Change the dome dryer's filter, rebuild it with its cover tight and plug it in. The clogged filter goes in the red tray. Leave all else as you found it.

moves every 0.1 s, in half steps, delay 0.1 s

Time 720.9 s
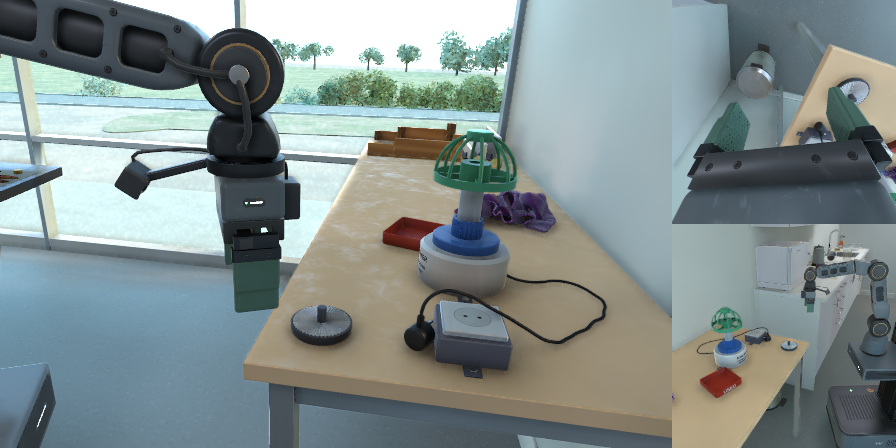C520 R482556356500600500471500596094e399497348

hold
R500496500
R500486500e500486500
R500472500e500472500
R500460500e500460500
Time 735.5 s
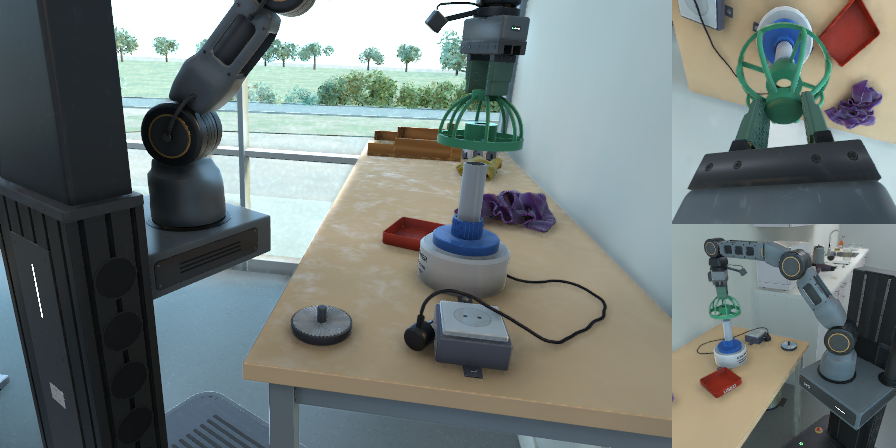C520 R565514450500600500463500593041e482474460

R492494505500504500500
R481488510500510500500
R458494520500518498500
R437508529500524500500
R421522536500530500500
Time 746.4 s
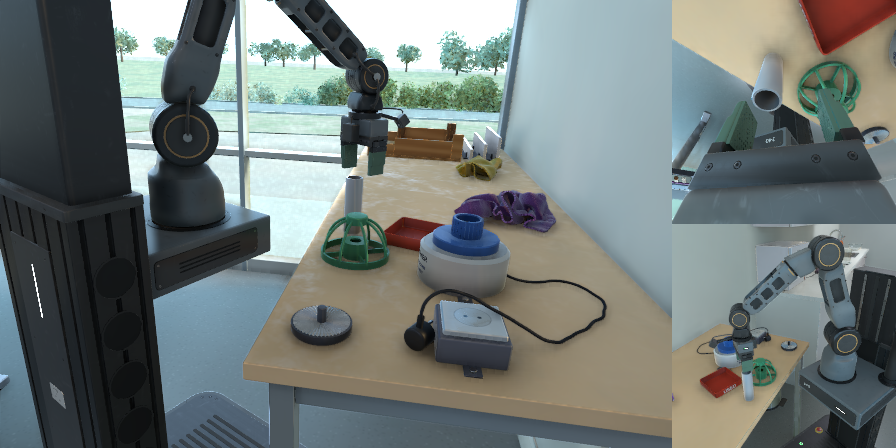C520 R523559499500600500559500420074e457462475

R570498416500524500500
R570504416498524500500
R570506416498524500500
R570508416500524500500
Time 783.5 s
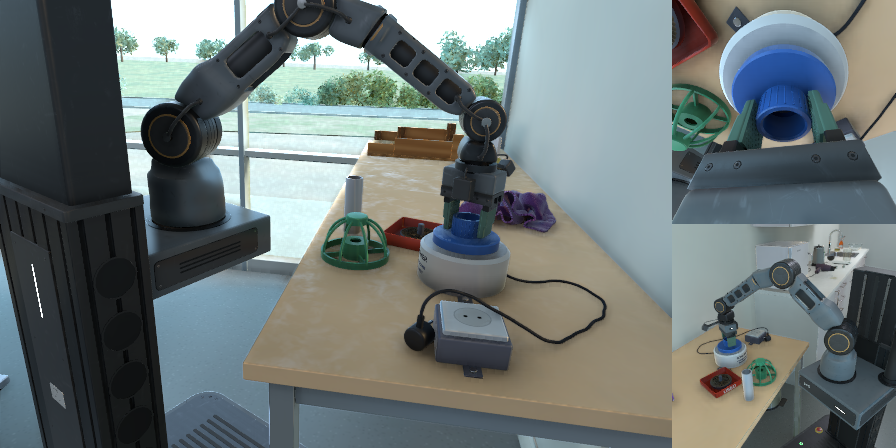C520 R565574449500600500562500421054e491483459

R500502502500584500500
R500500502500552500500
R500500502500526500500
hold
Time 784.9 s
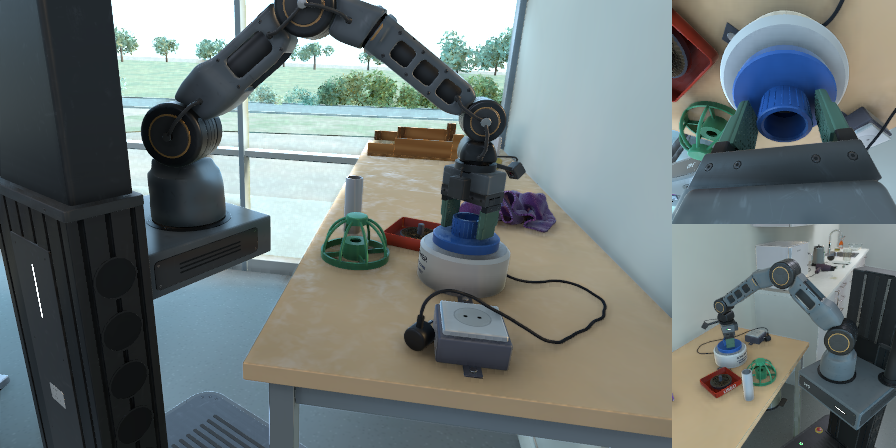C520 R565574450500600500575500434068e491483459

R500500500500386502500
R500500500500386502500
R500500500500386500500
R500500500500386500500
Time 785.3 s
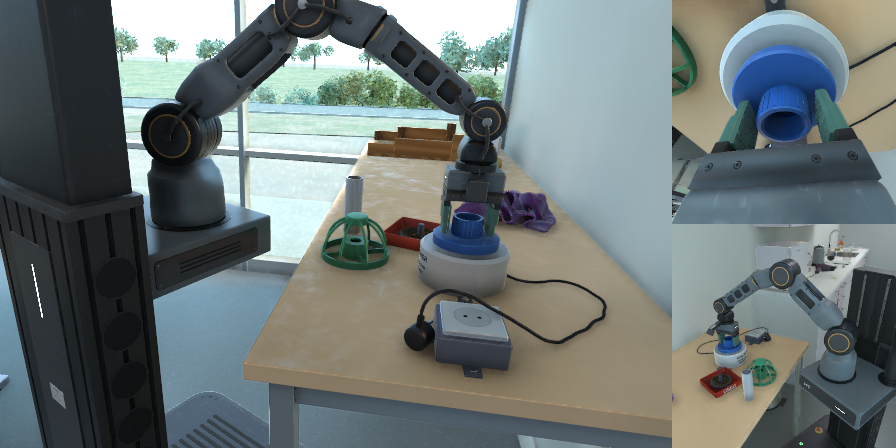C520 R565574449500600500600500500068e491483459

R500500500500388500500
R500500500500388500500
R500500500500386500500
R500500500500386502500
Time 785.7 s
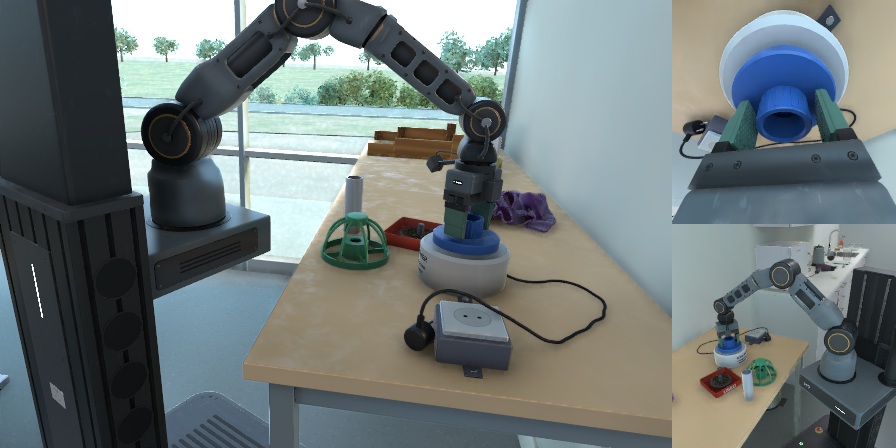C520 R565574450500600500560500580068e491483459

R500500500500388502500
R500500500500386500500
R498500500500386500500
R500500500500386500500
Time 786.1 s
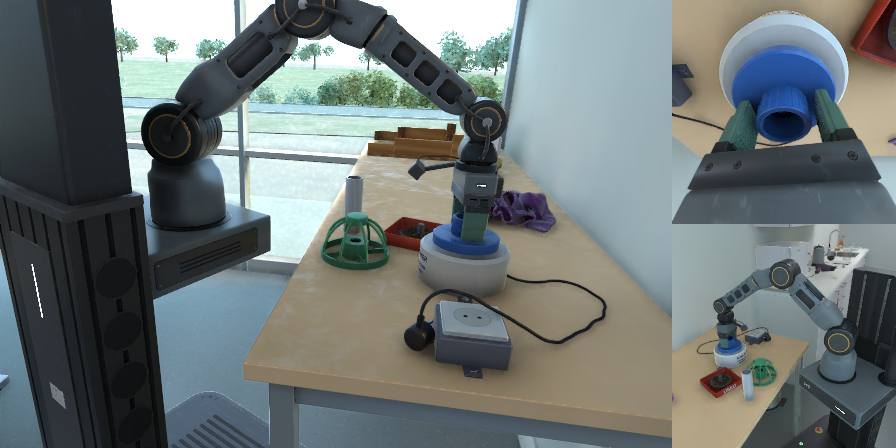C520 R565574450500600500492500600068e491483459

R500500500500388500500
R500500500500390500460
R500500500500408500460
R500500500500434500460
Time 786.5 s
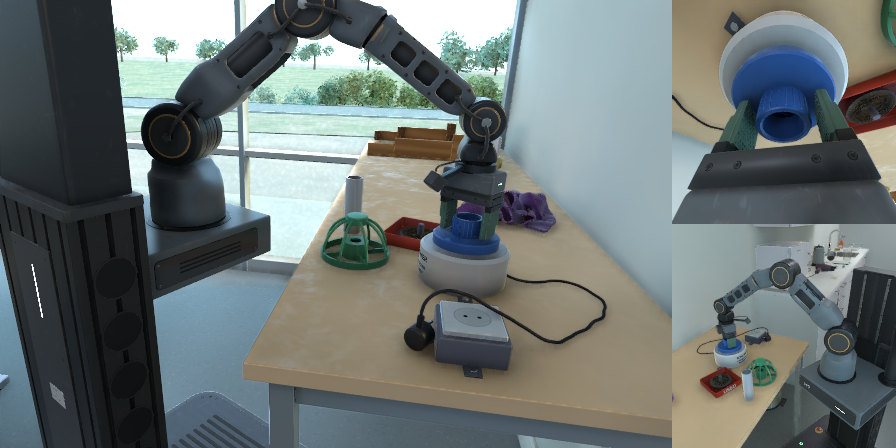C520 R565574449500600500417500555068e491483459

R500500500500464500460
R500500500500488500460
R498500500500498500490
R498500500500502500490
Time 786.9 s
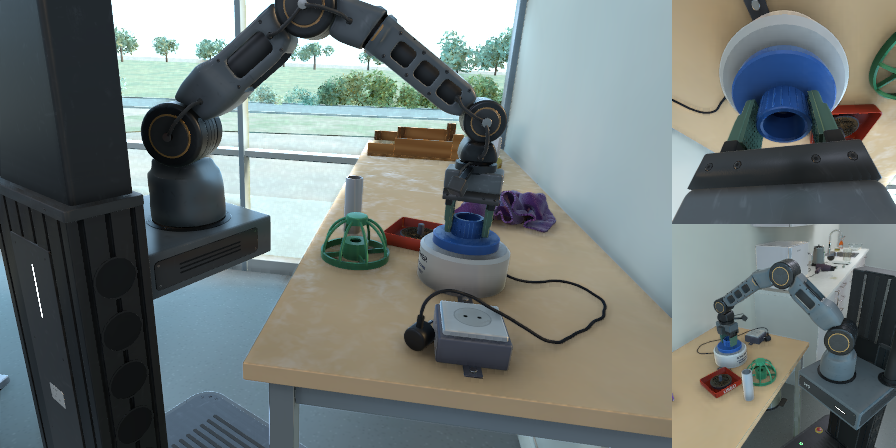C520 R565574449500600500406500535054e491483459

R498500500500502500490
hold
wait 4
R498500500500516500500
R498502500500536500500
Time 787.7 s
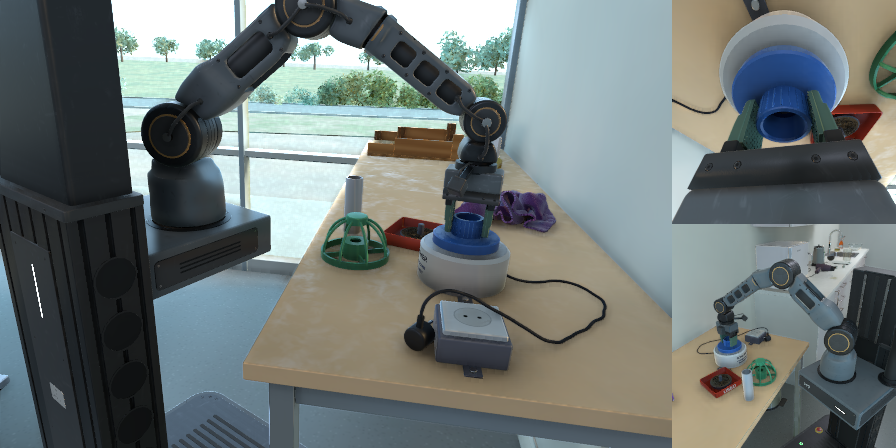C520 R565574449500600500407500536053e491483459

R498502500500566500500
R498502500500590500500
R498502500500602500500
R498502500500606500500
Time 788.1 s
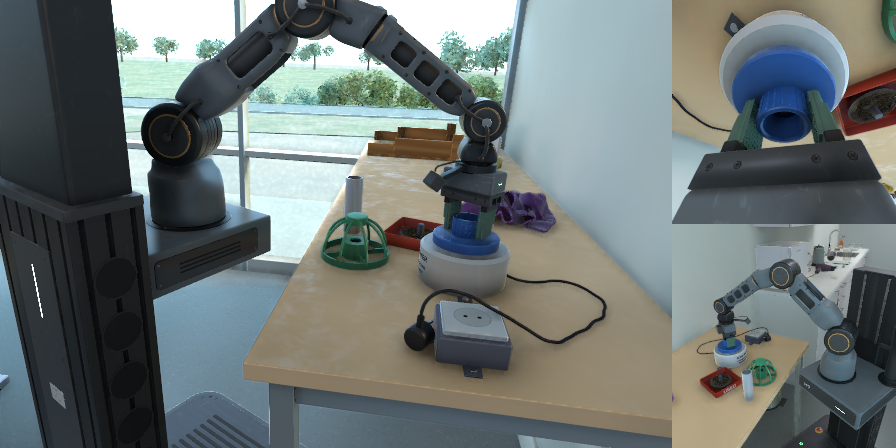C520 R565574449500600500444500583053e491483459

R500502500500606500500
R500502500500606500500
R500502500500606500500
R500502500500606500500
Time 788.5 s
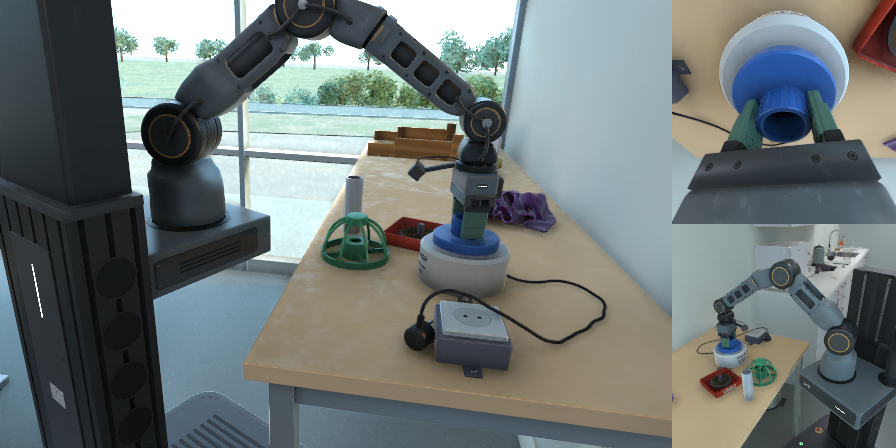C520 R565574449500600500518500598053e491483459

R500500500500604500500
R500500500500604500500
R500500500500604500500
R500500500500604500500
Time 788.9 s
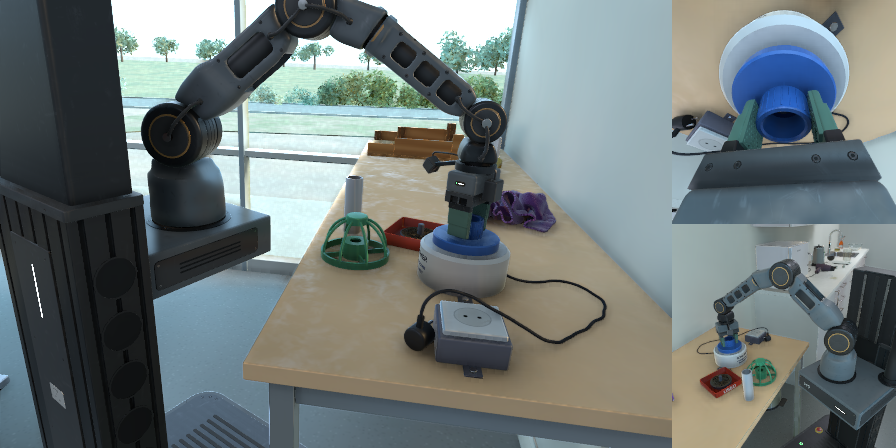C520 R565574449500600500575500566053e491483459

R498500500500604500500
R498500500500606500500
R498500500500604500500
R498500500500604500500
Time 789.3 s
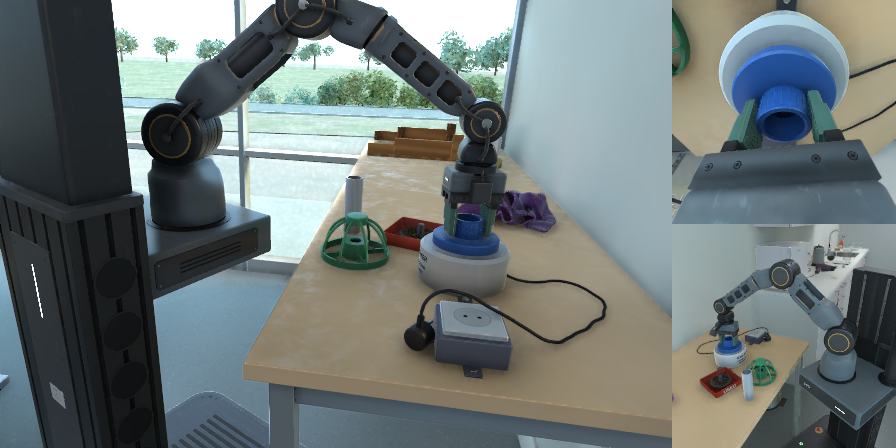C520 R565574449500600500599500487053e491483459

R498500500500606500500
R498498500500606500500
R498498500500604500500
R498498500500600500500
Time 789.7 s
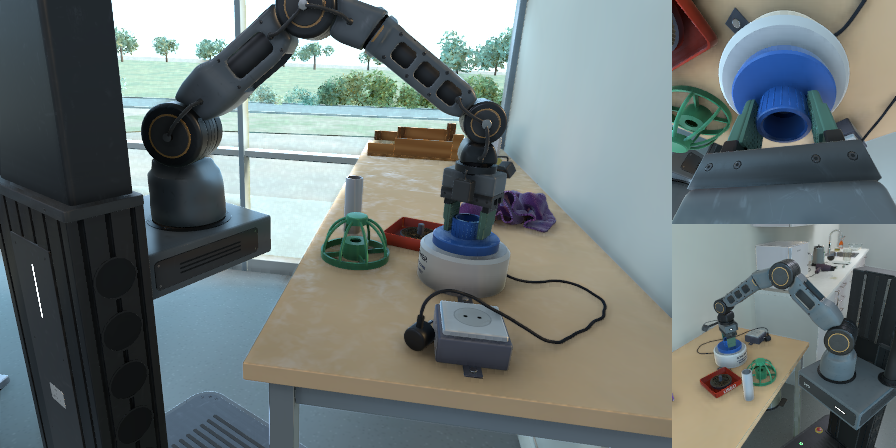C520 R565574449500600500569500428053e491483459

R498498500500578500500
R498498500500552500500
R500498500498538500500
hold
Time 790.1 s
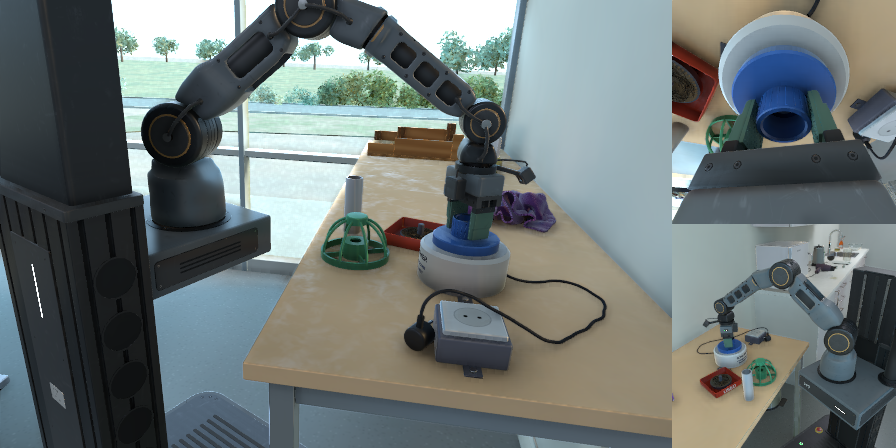C520 R565574449500600500537500407053e491483459

hold
hold
R498498502500530500515
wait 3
R500498500498522500500
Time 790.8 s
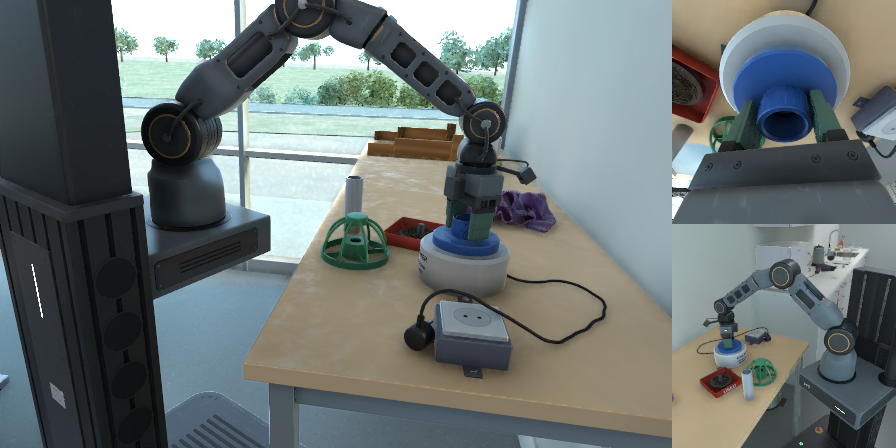C520 R565574450500600501530501405067e491483459

hold
R500494500
R500484500
R500464500
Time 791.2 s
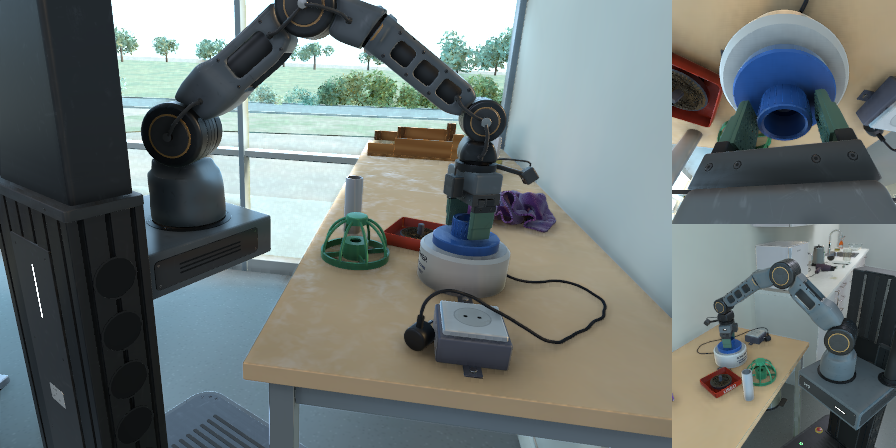C520 R565573450500600500526500403068e491483459

R500438500
R486434516500492500496
R462454544500478500500
R443476570500468500500
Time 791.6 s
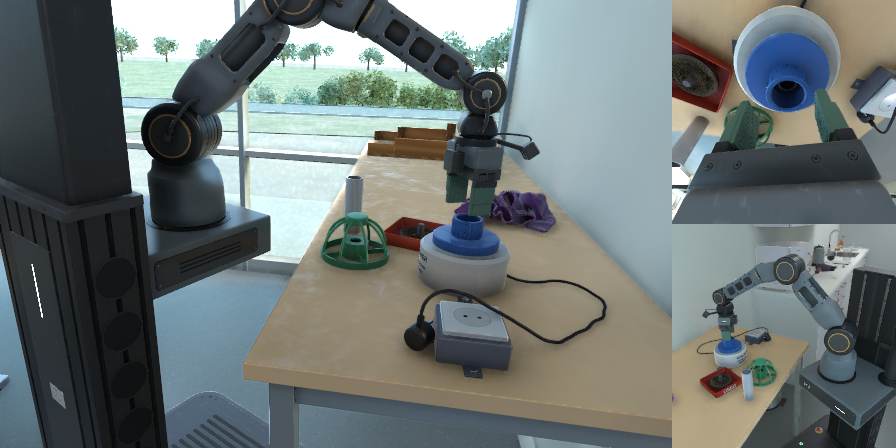C520 R563562452500600500529500404067e487479460

R436486579500466500500
R434492579500464502500
R434494577500464502500
R434494577500464500500
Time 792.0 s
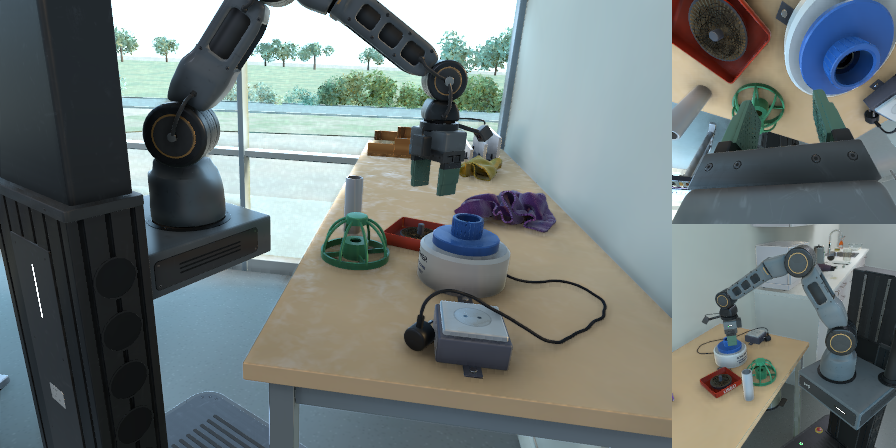C520 R549559468500600500552500415064e476470467

R434494579500464500500
R434496579500464502500
R434496579502466502500
R434494579502466502500
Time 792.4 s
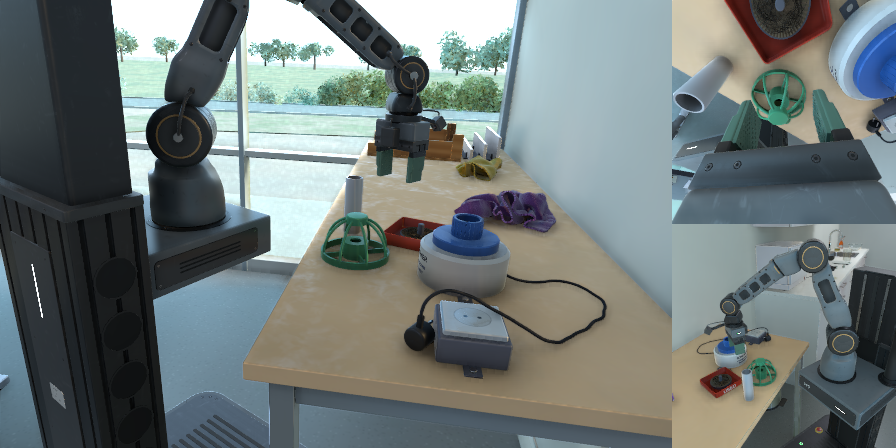C520 R533558487500600500575500434064e463464473

R434494579500464500500
R437498575500466500500
R443500568500470502500
R455502555502474502500
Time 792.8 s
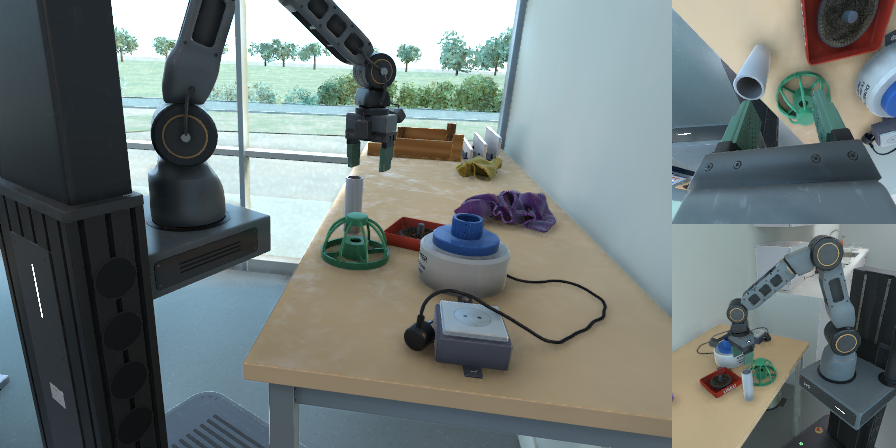C520 R520557502500600499589500454064e454461475

R472506537502482500500
R486508520500492500500
hold
hold
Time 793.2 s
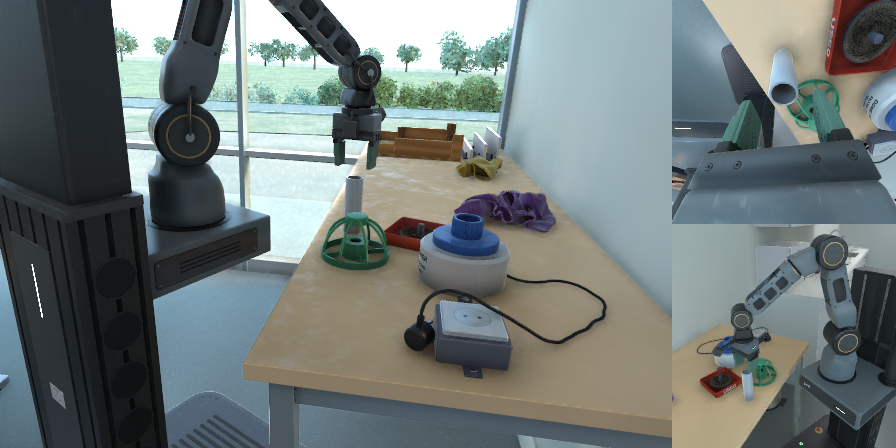C520 R515559507500600500592500461064e453461476

hold
hold
R500510500
R500520500
R500536500
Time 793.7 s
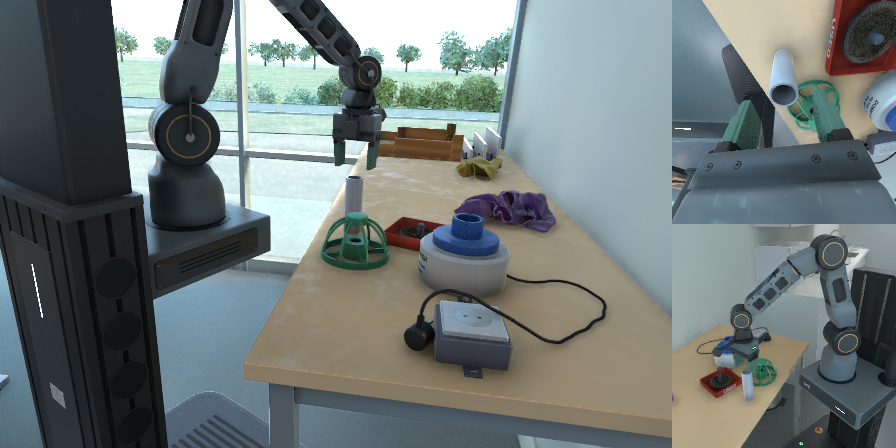C520 R515560507500600500592500461064e454461477

R500546500
R500548500
R498544500502498500460
R500536500502498500460
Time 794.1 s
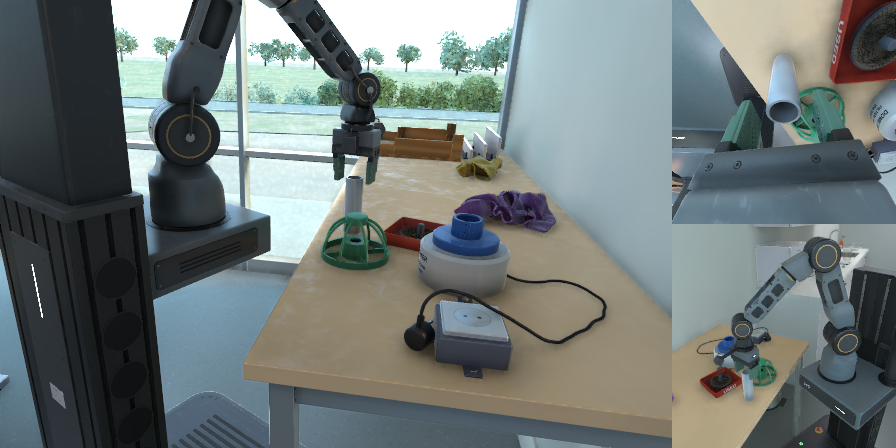C520 R516569507500600500592500461064e460463479

R500526500500500500460
R500514500
hold
R500500500500500500460
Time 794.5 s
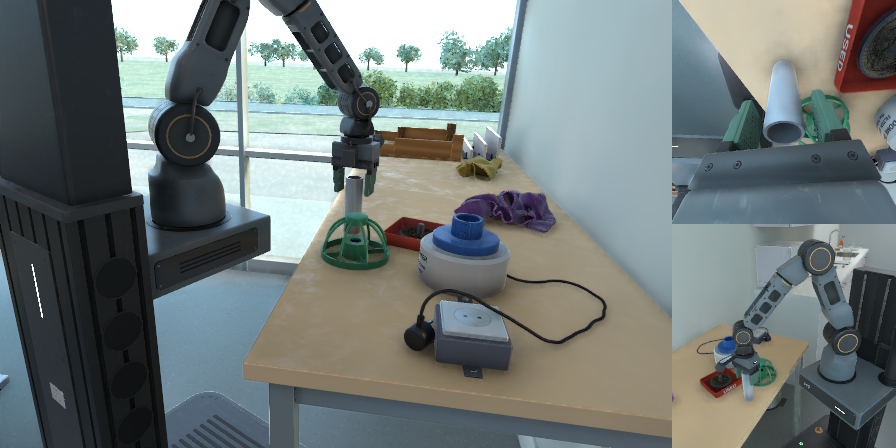C520 R516574507500600500592500461056e462464481

R500500500500500500460
R500500500500500500461
hold
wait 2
R502488498
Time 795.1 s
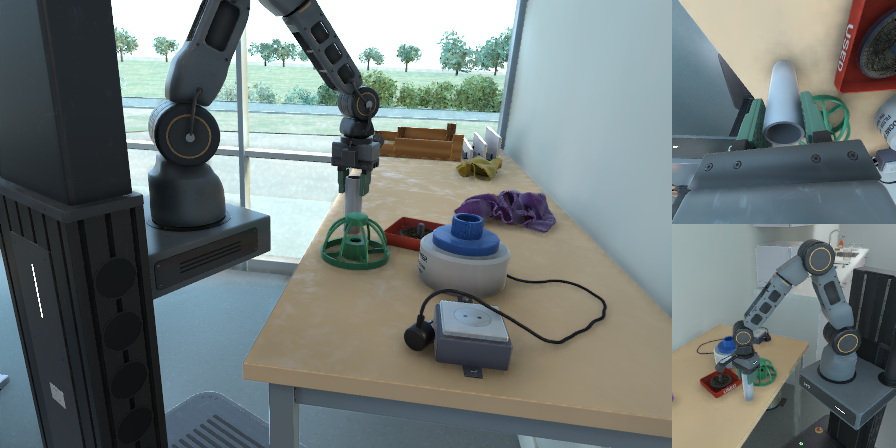C520 R516574507500600500592500461039e462464481

R505476493500502500500
R520462478500504500500
R534452460500508500500
R549448445500510500500
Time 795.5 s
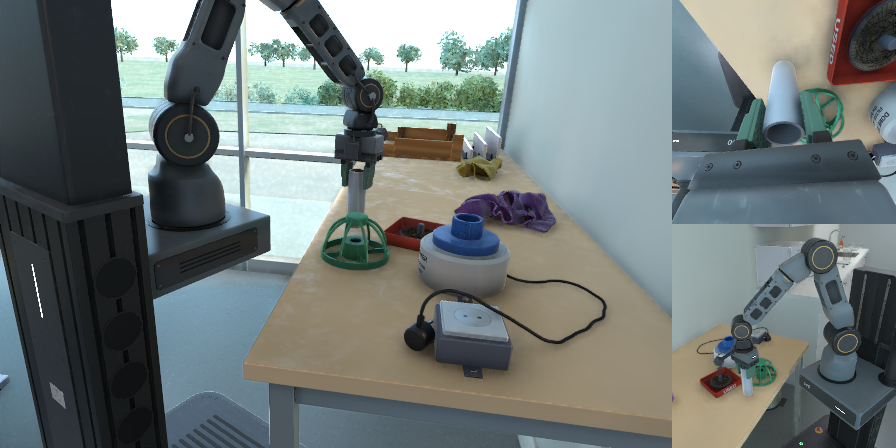C520 R519567503500600500591500459038e459463477

R555448434500510500500
R559452430500510500500
R561454427498510500500
R561456429498510500500
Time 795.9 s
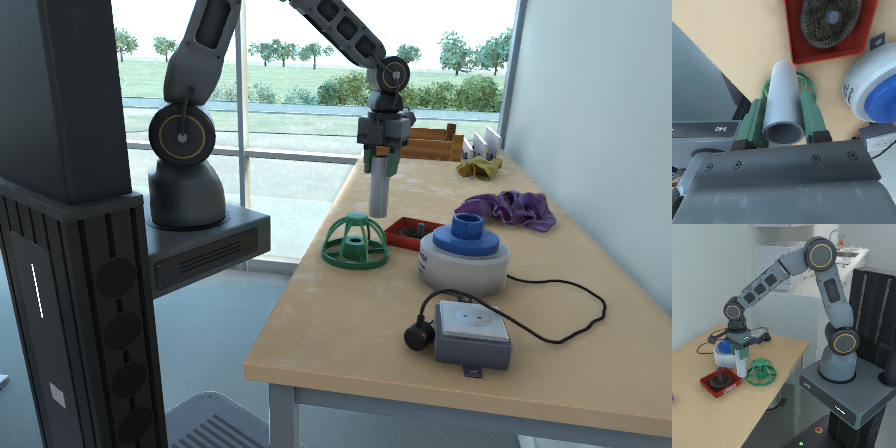C520 R531556489500600501588501452038e461463473

R561458427500510500500
R559458428500510498500
R559456430498510498500
R561454429498510500500
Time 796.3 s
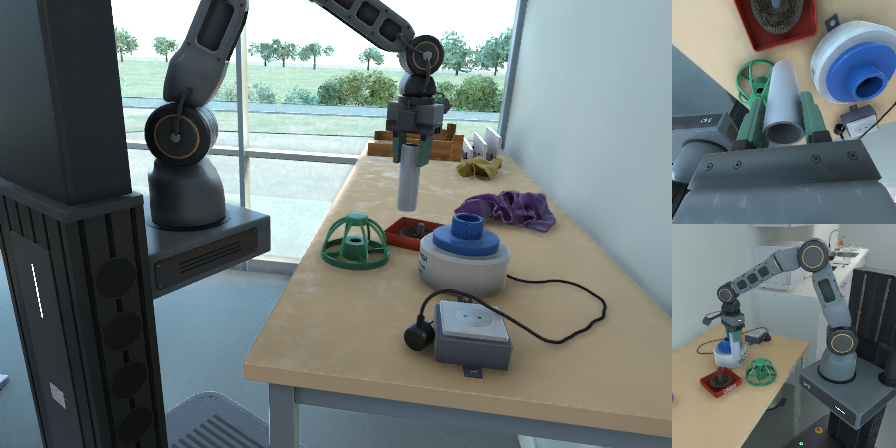C520 R543548475500600501584500446038e465464470

R561456429500510500500
R563460427500510500500
R561466427500510500500
R557482432500508500500
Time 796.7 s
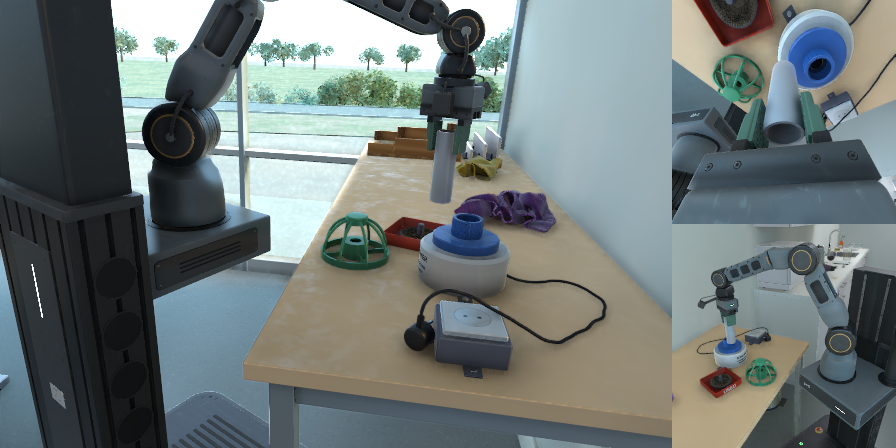C520 R556539460499600501580501440038e473468465

R550500441498508498500
R532514462498506498500
R514520484
R504514498
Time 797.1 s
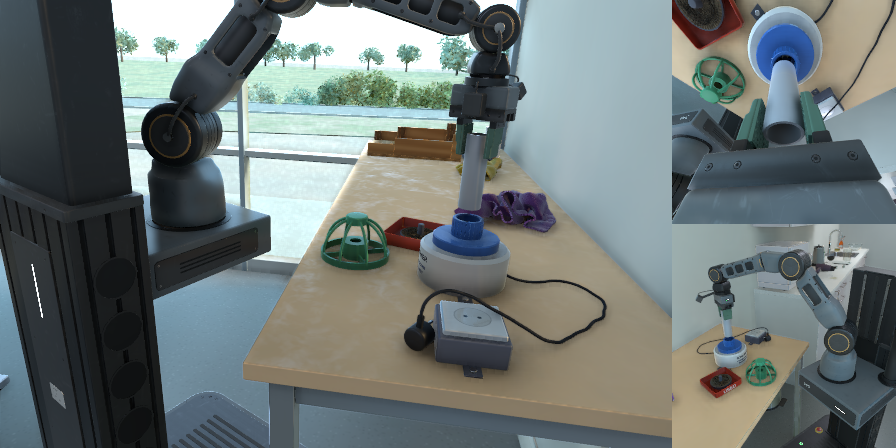C520 R565540450500600500577500437038e482475460

R500506500
hold
hold
R498506500
R498514500
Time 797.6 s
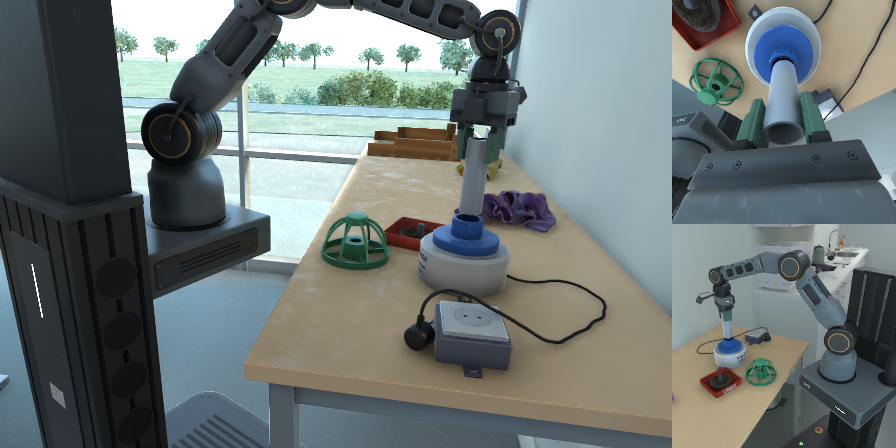C520 R565541450500600500577500437038e483475460

R498520500
R500522500
R500524500
R500526500
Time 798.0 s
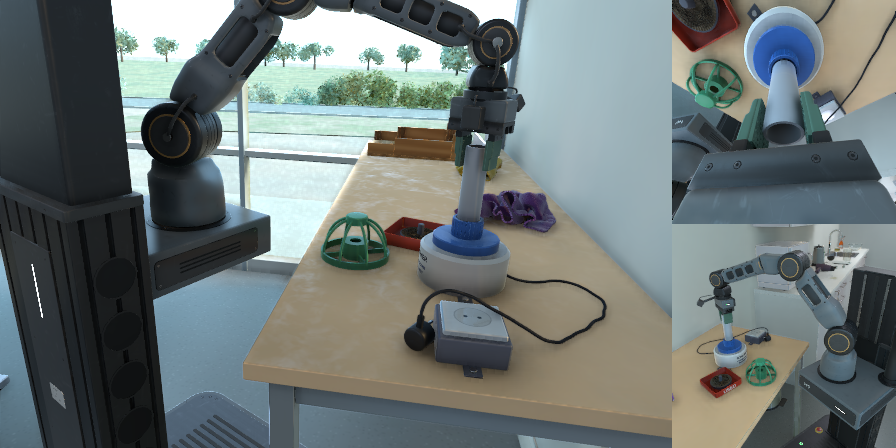C520 R565545450500600500577500437038e483475460

R500530500
R500530500
hold
hold
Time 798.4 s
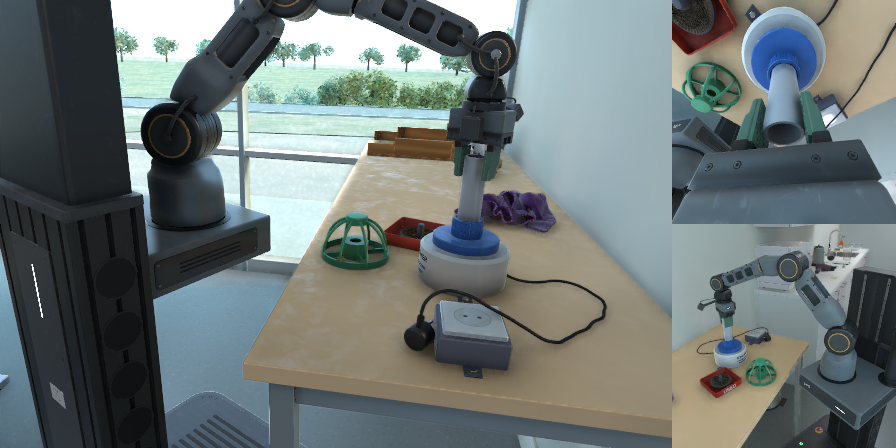C520 R565549450500600500577500437038e484476460

hold
R500518500
R500530500
R500536500
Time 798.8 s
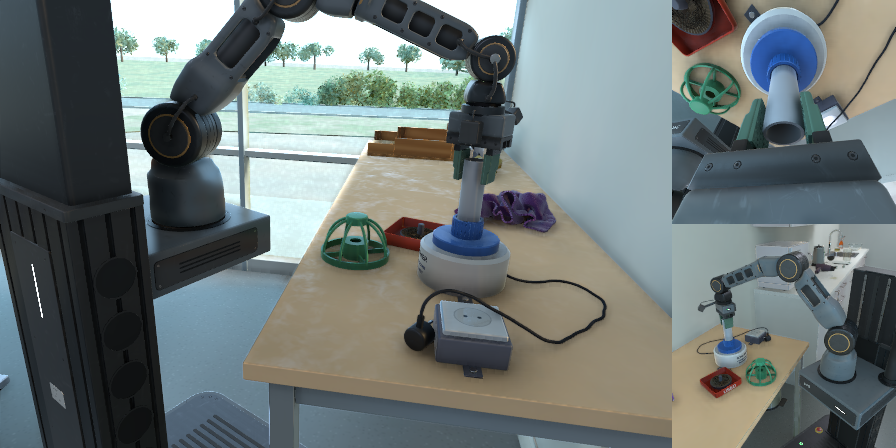C520 R565551450500600500577500437038e484476460

R500534500
R500532500
hold
hold
R500524500
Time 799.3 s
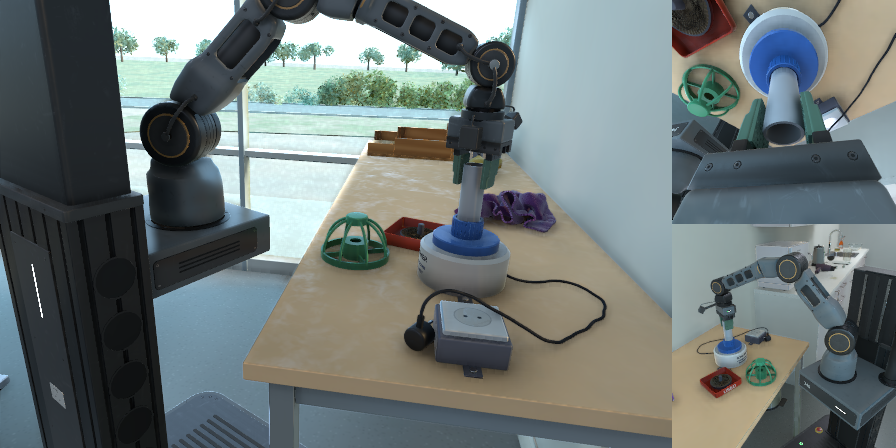C520 R565552449500600500577500437038e485477460

R500516500
R500506500
R500500500
R500498500
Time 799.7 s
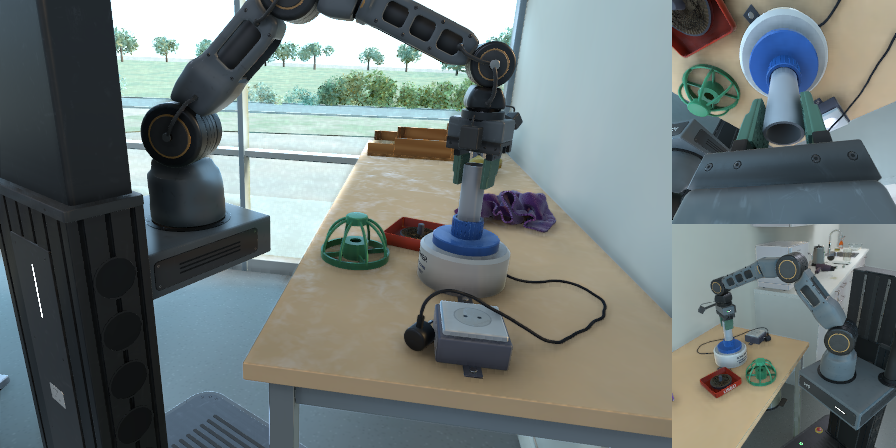C520 R565552449500600500577500437038e485477460

hold
hold
hold
R500498500500500500514
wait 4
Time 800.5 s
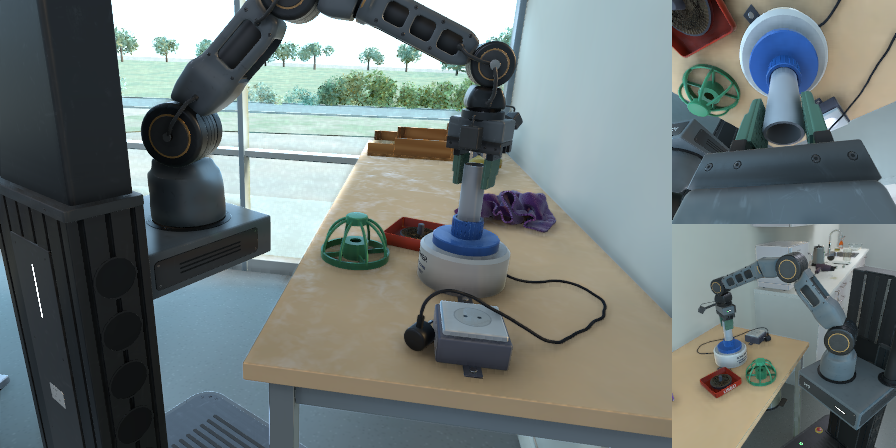C520 R565552449500600500577500437049e485477460

hold
R498498500500500500511
R498488500
R500474500
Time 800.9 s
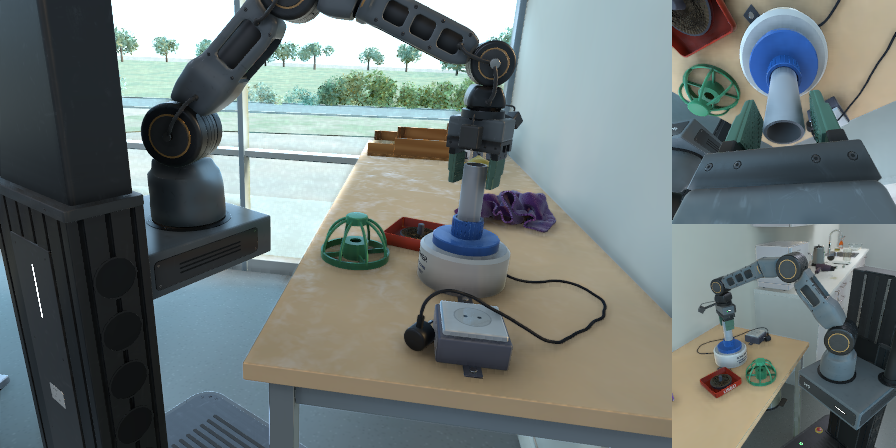C520 R564551449500600500577500437063e484476460

R500450502
R494432505
R469438515500496500500
R440464526500492500500
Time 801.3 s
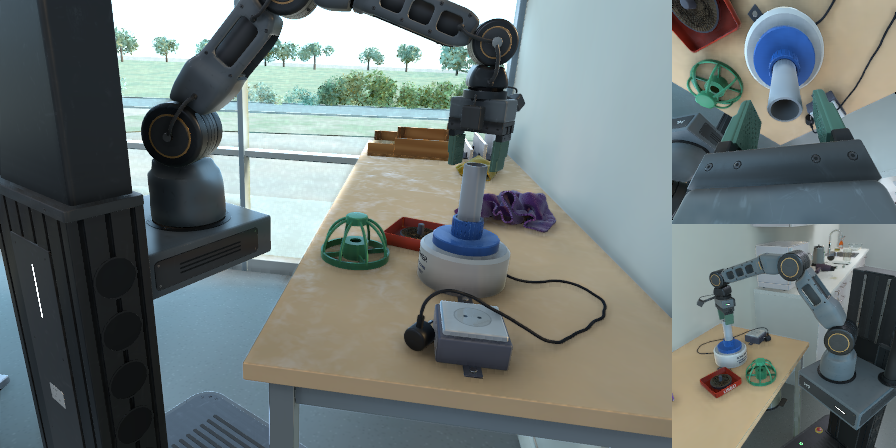C520 R564542450500600500577500437063e482475460

R423500536500492500500
R418530539500492502500
R418550539500492502500
R420556539500492500500
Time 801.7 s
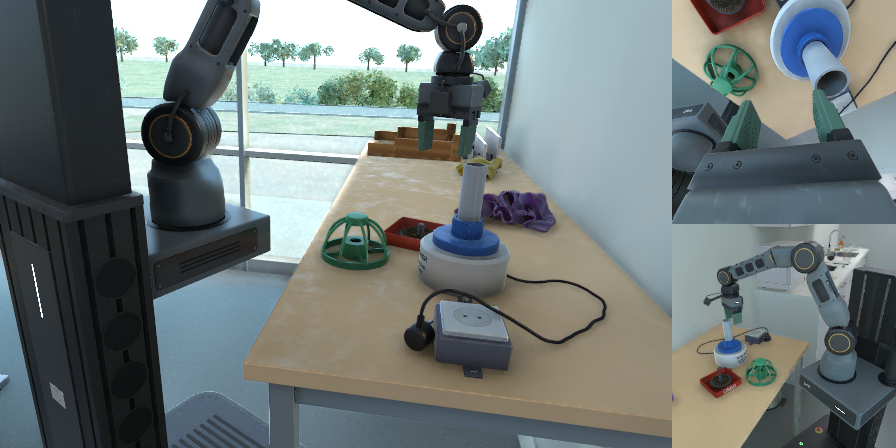C520 R550540457500600500581500441063e469466464

R421556536500492500500
R421556536500490500500
R421558536500490502500
R423560536500492502500
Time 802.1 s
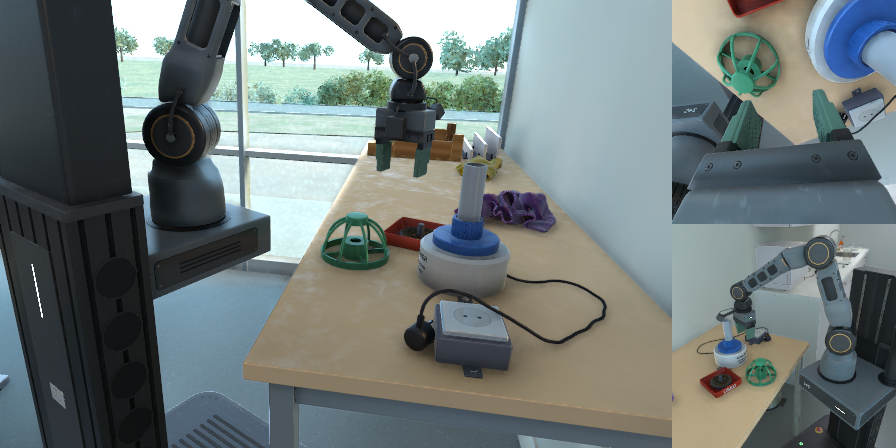C520 R530554465501600500585499447063e456461467

R433560533502492500500
R446556526502494500500
R463544516500496500500
R483530508
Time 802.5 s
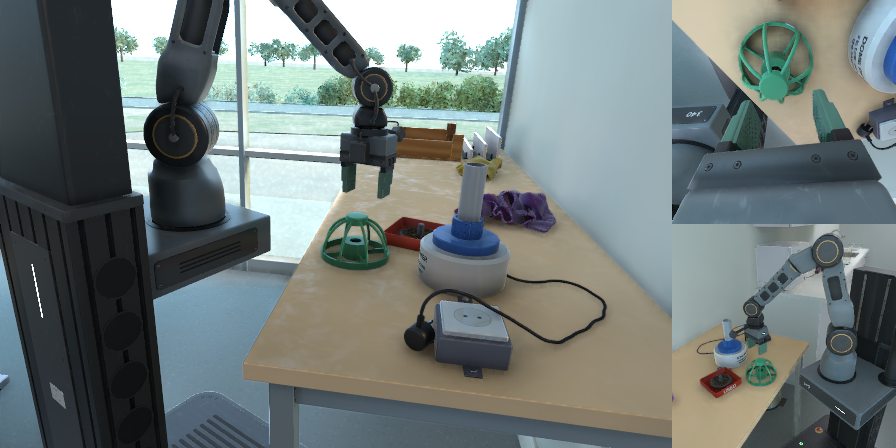C520 R518565471500600500587500451063e454461468

R494516505500498502500
hold
hold
hold
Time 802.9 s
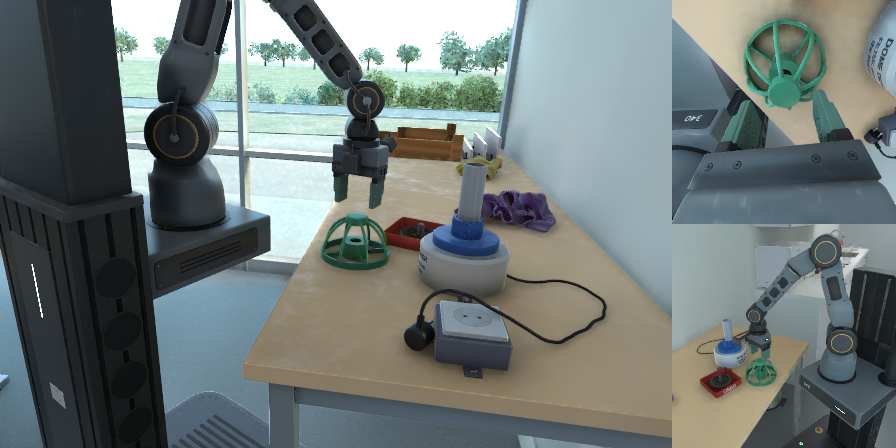C520 R516569472499600500588500452063e455461468

R500506500
R500516500
R500528500
R500534498500500500460
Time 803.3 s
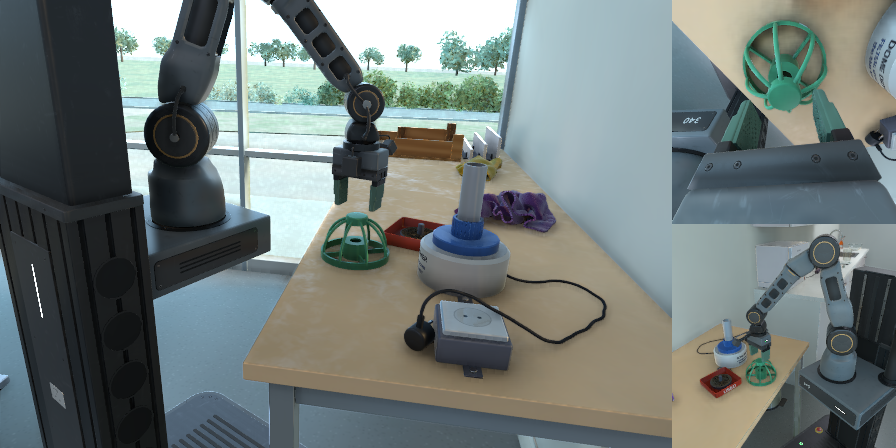C520 R516572472500600500588500452063e458462468

R500530498500500498460
R500520500500500498460
R500510502500500500500
R500504500500500500460
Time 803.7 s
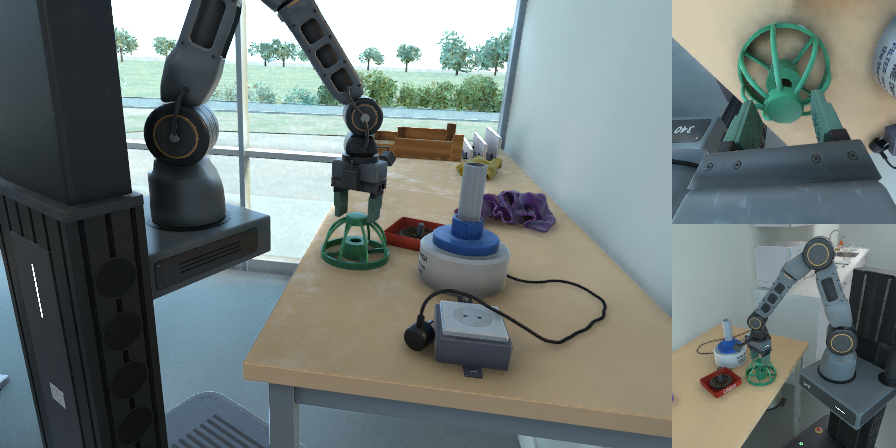C520 R516577472500600500588500452051e461463469

R500500500500500500460
R498500500500500500460
R500500500500500500490
R500500500500500500490
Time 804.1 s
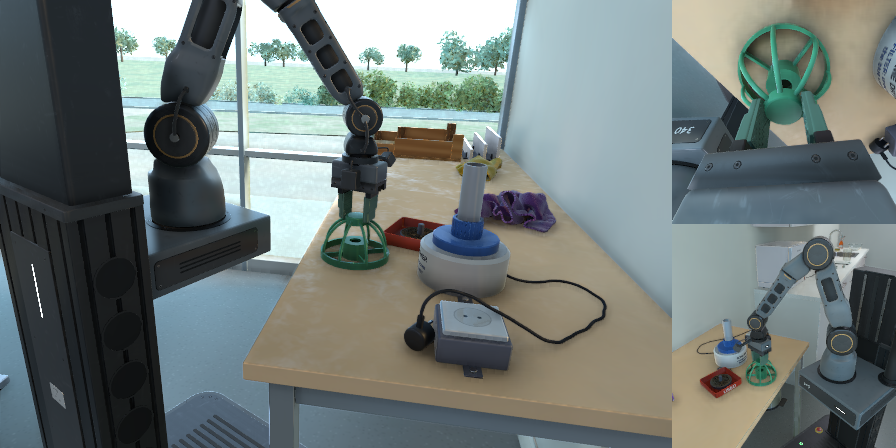C520 R516577472500600500588500452040e461463469

R500500500500500500490
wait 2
R500488500
R502470500
R502440498500502500500
R504416498500506500500
R508400495500506500500
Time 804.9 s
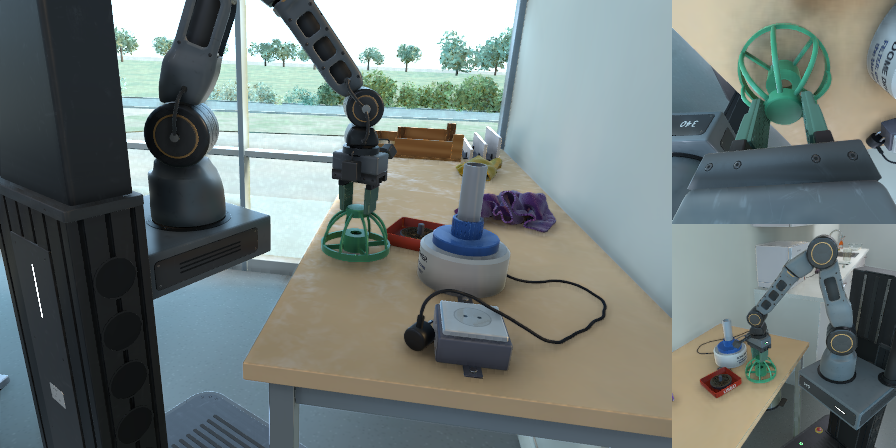C520 R516568472500600500587500451040e453460468

R512394495500506500500
R519390492500506500500
R527392487500508500500
R538398482500508502500
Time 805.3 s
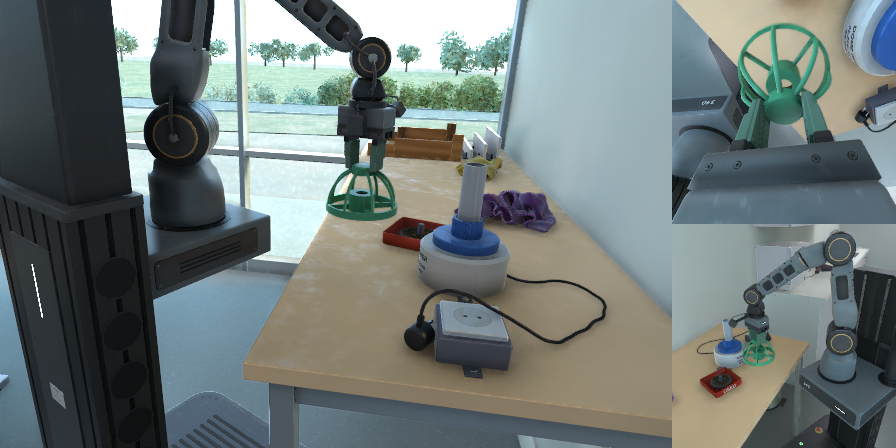C520 R519546471501600500585500447040e443459467

R550406477500506502500
R565420471500506500500
R577432464500506498500
R586446459500506500500
